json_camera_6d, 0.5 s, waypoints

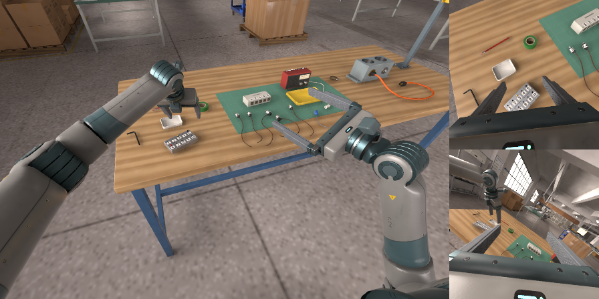R 192 -111 573, -57 -53 63, 73 -67 11, 128. L -157 -135 825, 0 23 97, 100 0 0, 100. Camera 602, 0 -70 -71
{"right": {"position": [0.192, -0.111, 0.573], "rotation": [-0.360, -0.524, -0.772, 0.735, -0.669, 0.111], "gripper": 0.128}, "left": {"position": [-0.157, -0.135, 0.825], "rotation": [-0.005, -0.973, 0.232, 1.000, -0.004, 0.004], "gripper": 0.100}}

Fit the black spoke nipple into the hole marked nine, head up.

{"right": {"position": [0.191, -0.111, 0.573], "rotation": [-0.361, -0.522, -0.773, 0.734, -0.670, 0.110], "gripper": 0.128}, "left": {"position": [-0.158, -0.130, 0.837], "rotation": [-0.017, -0.967, 0.253, 1.000, -0.014, 0.015], "gripper": 0.100}}
